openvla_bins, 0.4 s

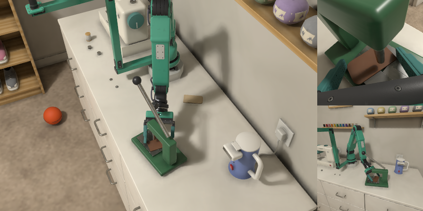R 0 145 1485, -5 99 -15, -100 -4 7, 97. Camera 1232, -3 -68 -73

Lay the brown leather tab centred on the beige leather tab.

130 121 126 130 128 127 215
